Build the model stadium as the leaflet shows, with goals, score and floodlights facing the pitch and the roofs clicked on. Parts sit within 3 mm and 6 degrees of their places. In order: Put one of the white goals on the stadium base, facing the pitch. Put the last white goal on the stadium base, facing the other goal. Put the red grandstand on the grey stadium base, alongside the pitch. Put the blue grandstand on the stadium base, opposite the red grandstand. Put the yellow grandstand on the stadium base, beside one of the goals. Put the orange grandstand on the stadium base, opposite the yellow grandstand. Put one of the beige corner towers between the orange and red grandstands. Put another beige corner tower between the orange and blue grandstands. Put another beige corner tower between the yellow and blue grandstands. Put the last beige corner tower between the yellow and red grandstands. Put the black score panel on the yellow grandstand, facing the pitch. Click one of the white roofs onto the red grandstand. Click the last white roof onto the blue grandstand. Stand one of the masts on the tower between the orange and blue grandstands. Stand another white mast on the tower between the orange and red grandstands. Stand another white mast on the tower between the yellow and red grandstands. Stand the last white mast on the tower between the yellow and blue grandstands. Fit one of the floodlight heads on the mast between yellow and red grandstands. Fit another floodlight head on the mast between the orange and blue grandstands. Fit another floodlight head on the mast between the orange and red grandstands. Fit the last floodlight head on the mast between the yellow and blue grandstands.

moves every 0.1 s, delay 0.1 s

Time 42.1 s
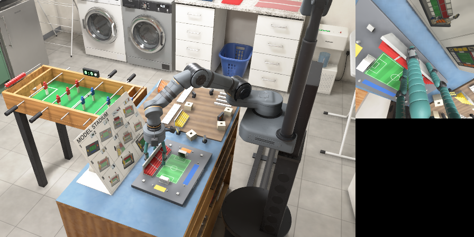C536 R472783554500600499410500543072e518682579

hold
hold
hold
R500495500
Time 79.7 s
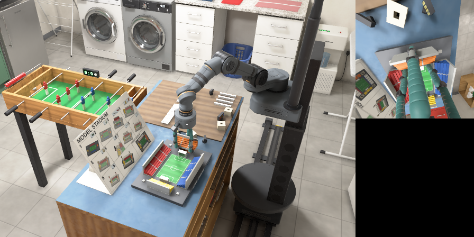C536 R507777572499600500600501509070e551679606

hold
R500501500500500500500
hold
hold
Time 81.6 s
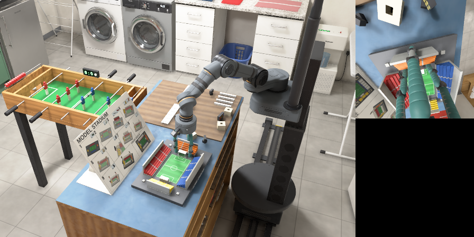C536 R507782571499600500600501508070e550683603

hold
hold
R500501500500500500514
R500501500500500500511
hold
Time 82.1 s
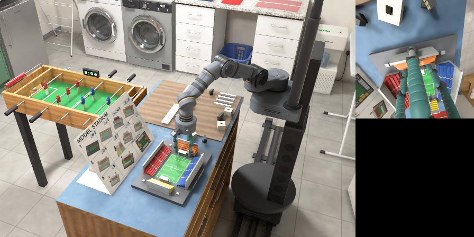C536 R507783571499600501600501508070e550683603

hold
hold
hold
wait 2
R500494500
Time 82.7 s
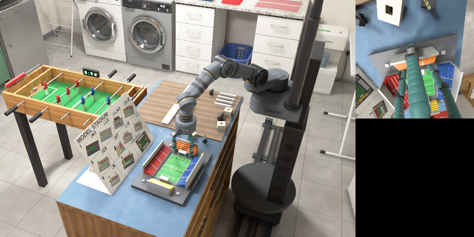C536 R507783571499600501600501508081e550683603

R500486500
R500476503
R501471508500501500497
R502473520500503500500
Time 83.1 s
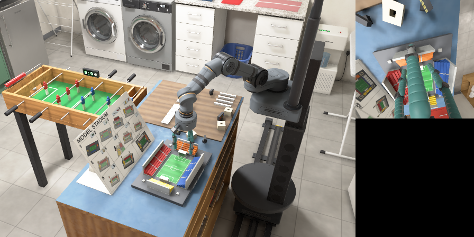C536 R507775572498600500600501508081e551680604

R503479533500504500496
R503487545500505499500
R504492552500506499500
R504496555500507499500
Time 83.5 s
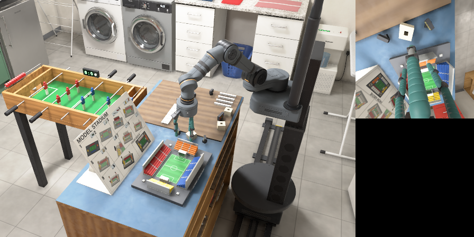C536 R508768587498600500600502501077e554669614

R504497555501507499495
R504498554501507499500
R504498554501507499497
R504499555500507499500
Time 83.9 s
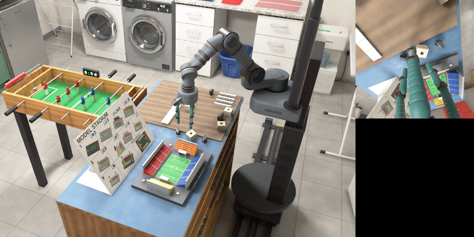C536 R510766611499600500600501491071e556661629

R504500554500506499500
R504501555501507499500
R504502554501507499495
R504502554500507500500
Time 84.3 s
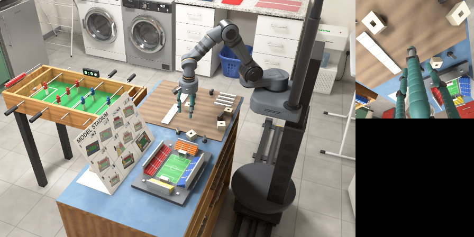C536 R512766632499600500598501482071e558656643

R504503554500506500497
R504504555501506499500
R504506552501506499500
R503509544500506500500
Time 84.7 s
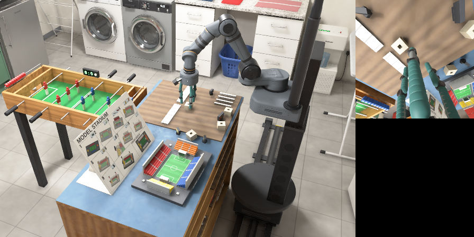C536 R514768658500600500596500472064e559655657

R503511533500504500500
R502510519501502500500
R500507508501501500500
R500504502
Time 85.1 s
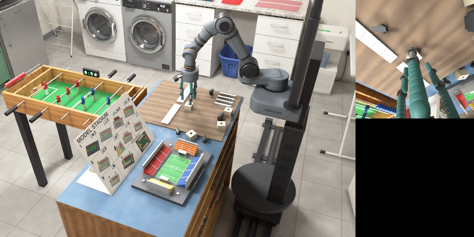C536 R515772670500600500594500467064e557656666

hold
hold
hold
hold
R500503500
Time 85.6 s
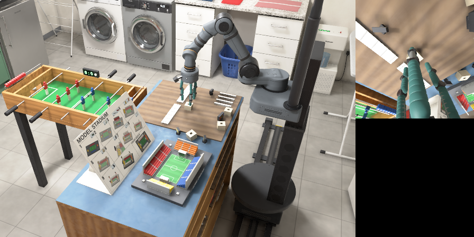C536 R515773671500600500594500466064e556656666

R500507500
R500513500501500500500
R499516500
R499513499
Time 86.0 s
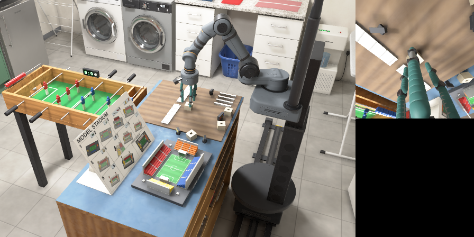C536 R515777671500600501594500467064e554658666

R500508500500500500500
R501504500
R500501500
hold
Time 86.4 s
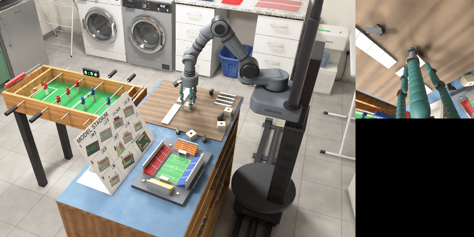C536 R515780670500600501594500466064e551660666

R499500500500500500478
R500500500
hold
hold
hold
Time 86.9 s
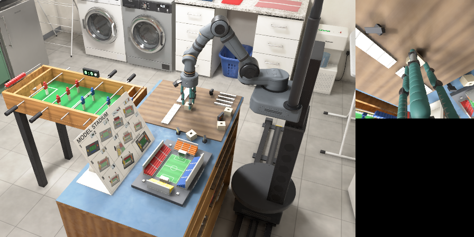C536 R515780670500600501594500466050e551660666

hold
hold
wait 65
R499495498
R498489495
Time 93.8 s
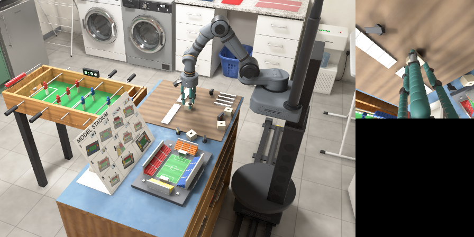C536 R515780670500600501594500466049e551660666

R494485486
R490483476500501500500
R486485464
R483489456500501500500
